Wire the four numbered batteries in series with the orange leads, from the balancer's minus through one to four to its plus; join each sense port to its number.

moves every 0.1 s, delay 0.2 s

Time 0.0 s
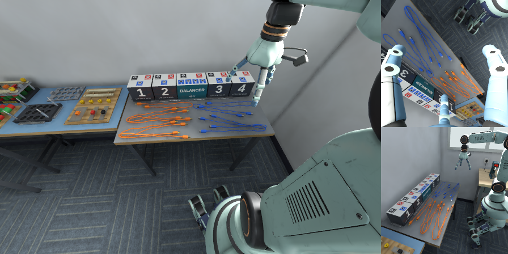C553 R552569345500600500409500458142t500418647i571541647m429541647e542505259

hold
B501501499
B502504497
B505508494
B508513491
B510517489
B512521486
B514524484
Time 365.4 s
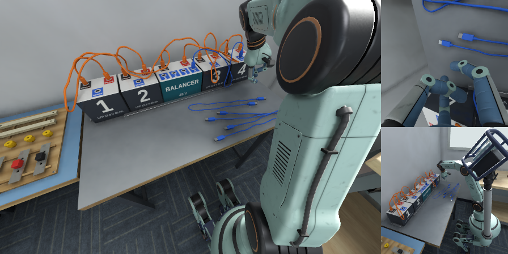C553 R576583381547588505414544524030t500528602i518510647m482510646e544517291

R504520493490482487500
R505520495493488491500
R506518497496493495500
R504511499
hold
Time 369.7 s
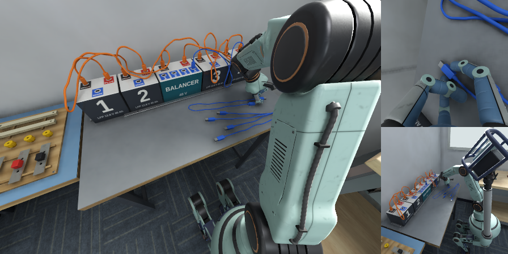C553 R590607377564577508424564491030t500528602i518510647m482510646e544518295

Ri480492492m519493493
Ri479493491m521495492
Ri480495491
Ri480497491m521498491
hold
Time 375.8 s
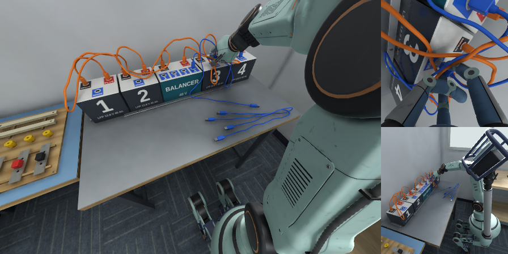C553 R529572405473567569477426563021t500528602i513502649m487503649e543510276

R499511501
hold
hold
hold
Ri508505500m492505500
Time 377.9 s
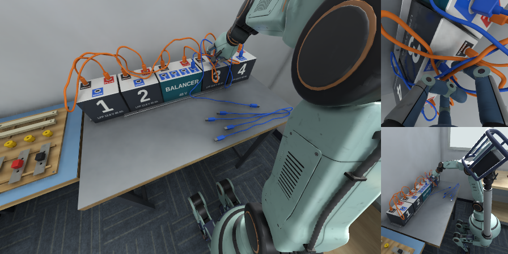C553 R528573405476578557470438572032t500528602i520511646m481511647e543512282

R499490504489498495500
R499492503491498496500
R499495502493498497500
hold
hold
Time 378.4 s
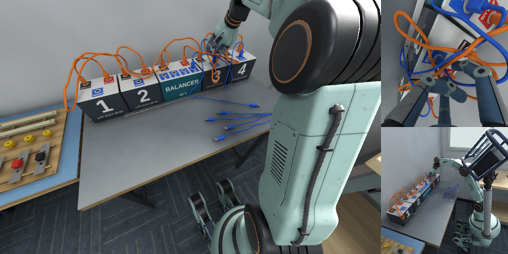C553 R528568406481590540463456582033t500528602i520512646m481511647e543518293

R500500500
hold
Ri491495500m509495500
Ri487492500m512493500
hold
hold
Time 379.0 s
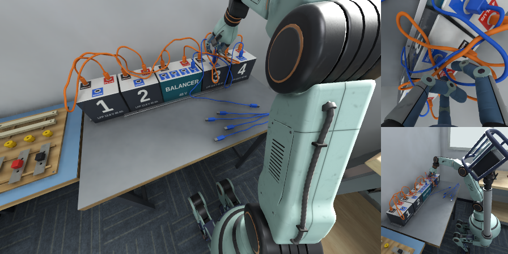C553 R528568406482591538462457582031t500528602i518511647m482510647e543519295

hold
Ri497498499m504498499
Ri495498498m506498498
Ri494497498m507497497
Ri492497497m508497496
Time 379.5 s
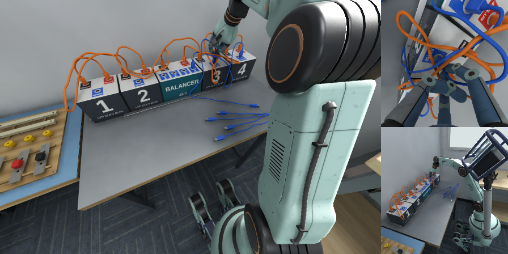C553 R528568406482590539462457582016t500528602i509505647m491505647e543519295

Ri491497496m509497495
Ri490498495m511498494
hold
hold
R500505500
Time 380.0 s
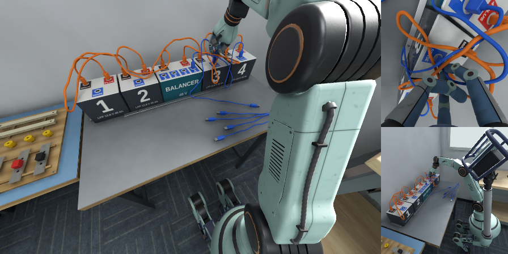C553 R528568406482590539462457582015t500528602i508503647m491503647e543519295

R500510500
R500513500i499501500m502501500
R500517501i498500500m504500500
R500519501m505498500
R500517501i495495498m507495498
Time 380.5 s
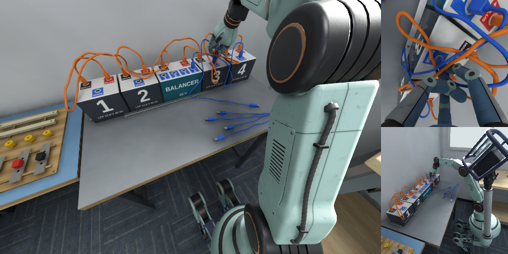C553 R528570406482590539462457582017t500528602i509506647m491507647e543519295

R499518501i494492497m508491497
R499517502i492487496m509486495
R499517502497500499500
hold
hold
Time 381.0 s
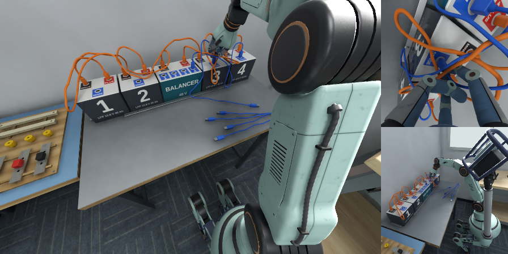C553 R528571407481589541462455581018t500528602i509508648m492508648e543518294

R500513502
R500507502
R500501501
R500497500i498499498m502499498
R500498499i497501496m503500496
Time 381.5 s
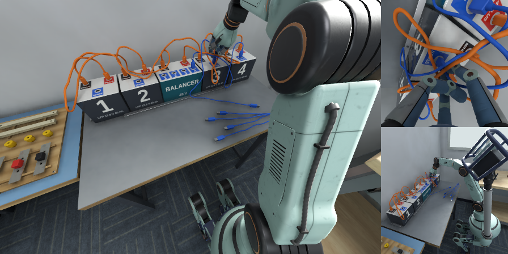C553 R528570407482590540462456581015t500528602i508504648m492504648e543518294

Ri495504495m504503495
Ri494504494m506503494
Ri493502495m508502494
Ri493499497m510499496
Ri493496500m511497498
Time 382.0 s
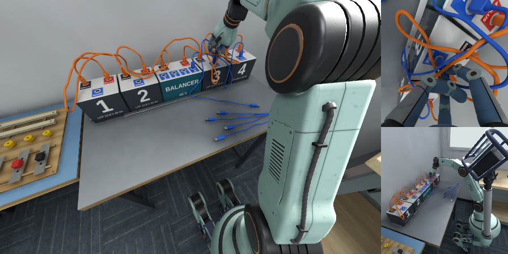C553 R528570406482591538462458582016t500528602i507507644m492506645e543519295

R500497500i490492499m513494499
R500497500i490490499m512493499
Ri490489498m513493497
Ri489490495m514495494
Ri488493492m514497491
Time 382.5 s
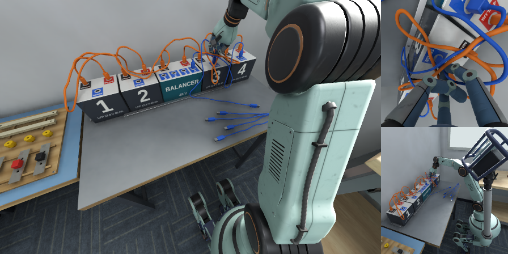C553 R528568406482590539462457582014t500528602i508503649m492503649e543519295

Ri493497494m508505495
Ri506504498m494508499
Ri512506500m490510500
Ri516507501m484509501
Ri509505502m492503501
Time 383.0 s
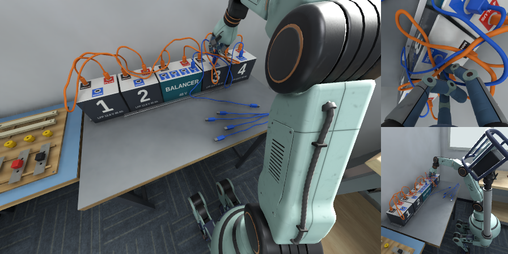C553 R528569406482591538462458582017t500528602i509504647m491506648e543519295

Ri502503500m498500499
Ri498501499
hold
Ri499500499m500500499
Ri500501499
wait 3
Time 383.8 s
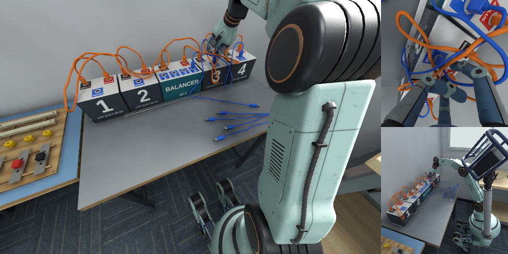C553 R528569406482591538462458582030t500528602i518510647m483510647e543519295

hold
hold
R500502500
hold
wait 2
R503487497
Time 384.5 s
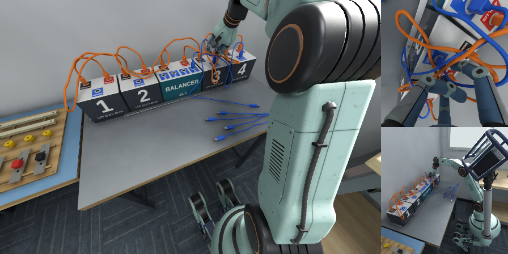C553 R528569406482591538462458582030t500528602i518511647m482510647e543519295

R507476492
R514475480
R519480470498498498500
R520487468494492492500
R518494471491487486500
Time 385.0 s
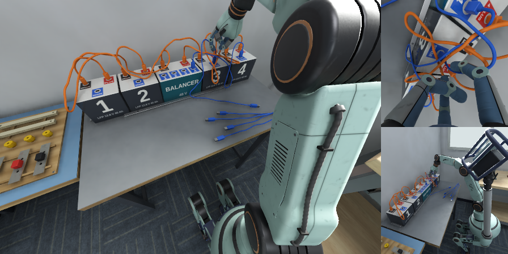C553 R531562402482591539462458582030t500528602i518511647m482510647e544517291

R517500472489485484500
R517502471488484484500
R518505473489484484500
R518509474489484483500
R518513474488484483500
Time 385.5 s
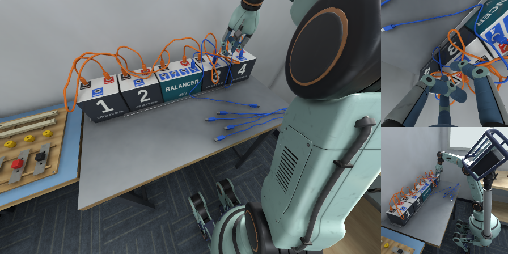C553 R542558385497597522437481575030t500528602i518511647m482510647e544514286

R517517476488484483500
R517521480489484483500
R516524483489484484500
R515527486489484484500
R513529489489484484500
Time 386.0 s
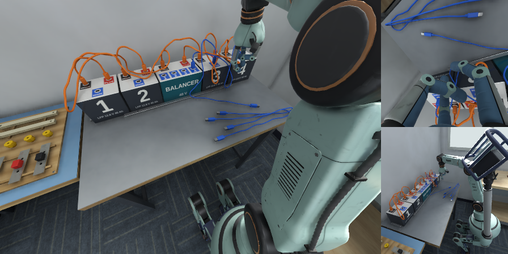C553 R553566372523597505417517553030t500528602i518511647m482510647e543512281

R512530492489485484500
R512533493489485483500
R512533495490484484500
R512532497490485485500
R512529498493490490500
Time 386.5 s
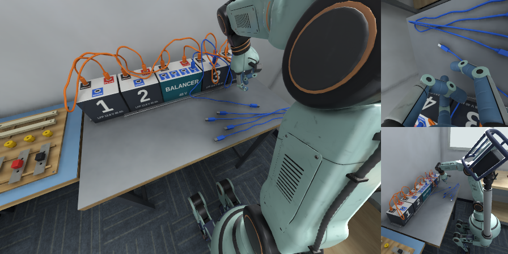C553 R561582366552586498416551520031t500528602i518511647m482510647e541512282

R509523499497496496500
R506513499
hold
hold
hold
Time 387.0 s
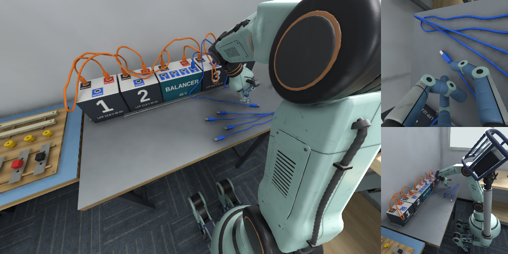C553 R567595365564576498424564502030t500528602i518511647m482510647e539514286

R506505499500502500500
R513511499500505500500
R519517499501507500500
R520521499501507500500
R514520499500505500500
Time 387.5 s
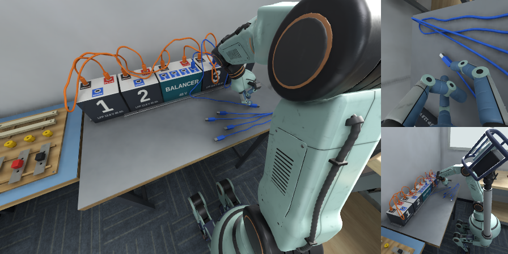C553 R571599364564577495424564506030t500528602i518511647m482510647e540515287

R508517499
R503509499
hold
hold
Rm508496500
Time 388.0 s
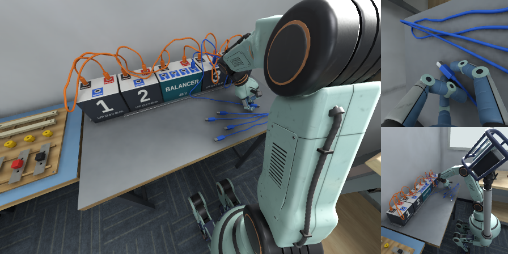C553 R576607364564577492424564510030t500528602i518510646m482510647e541517292

Ri485491496m516492496
Ri485491497m516491496
Rm513493495
Rm519492491
Ri490498496m519494490
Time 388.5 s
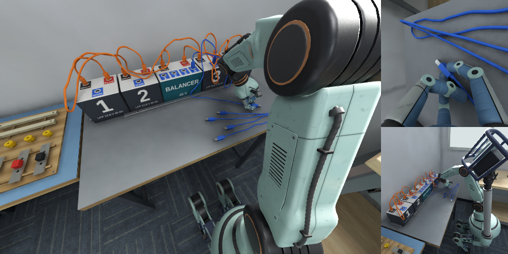C553 R576607364564577492424564510020t500528602i513505647m489504646e541517292

Ri488499495m517496491
Ri486499494m514500493
Ri485498494m513501494
Ri486497494
hold
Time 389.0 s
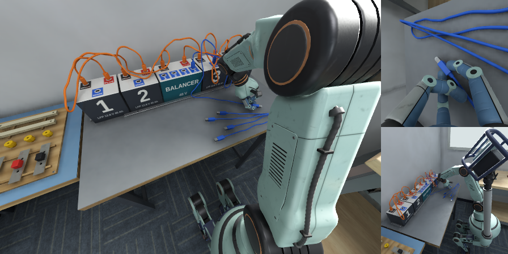C553 R576607364564577492424564510018t500528602i515504648m493499645e541517292

hold
R501488497
R501474493501501500500
R498465491506505501500
R495462490510510503500
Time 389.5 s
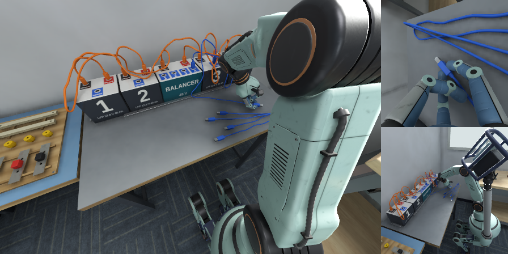C553 R576603363564577492424564511018t500528602i515504648m493499646e541517291

R491463491514513504500
R487466492517515504500
R483468493518517504500
R480470494517517504500
R477473496517516504500
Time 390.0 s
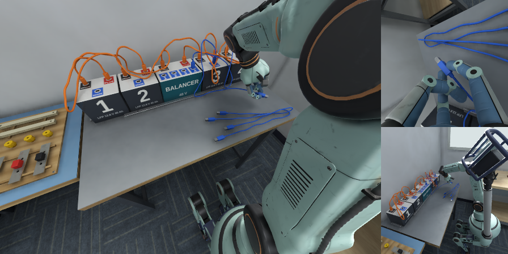C553 R571583358558582498426553542018t500528602i515504648m493499646e542510277

R475475497517516504500
R473477498517517505500
R471481499517517505500
R468483500518516504500
R467484501518516504500
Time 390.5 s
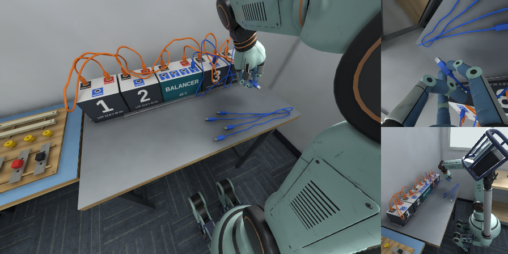C553 R558569356552585508442528577018t500528602i515504648m493499646e543507267

R467486503518516505500
R466488505518517505500
R466490505518517505500
R465492506518516505500
R465494508518516505500
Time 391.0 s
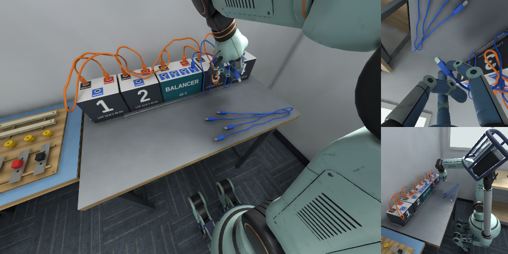C553 R539561358550584522469494595018t500528602i515504648m493499646e543506264

R465496510518517505500
R464497511518517505500
R465498512518517504500
R466500514518516504500
R466502516518516505500
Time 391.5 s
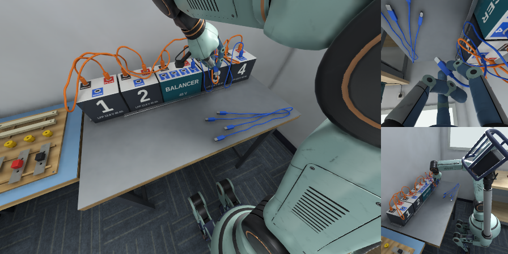C553 R520558363551579534500461592018t500528602i515504648m493499646e540508270

R468504517518516505500
R469506519518516504500
R471507521518516504500
R473509524518516504500
R475511528515513504500
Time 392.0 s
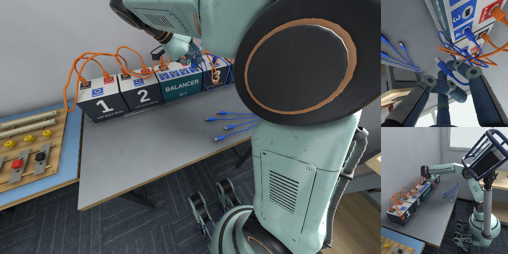C553 R502560372557570542530434569018t500528602i515504648m493499646e528515281

R477513531512510503500
R483513529507506501500
R490511522
R495506512
R499501504
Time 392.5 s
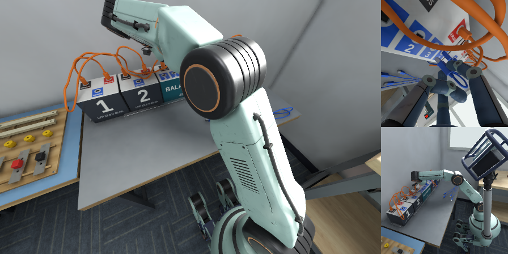C553 R490566387563564544546424546018t500528602i515504648m493499646e512529295

hold
hold
R500504500
R500508500
R500506500
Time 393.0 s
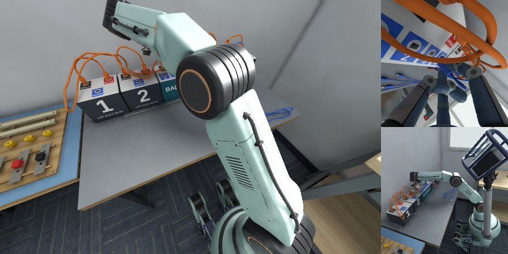C553 R490567389562564545545424546018t500528602i515504648m493499646e510532298

hold
hold
R500503499501500499500
R501505498501500498500
R500506499
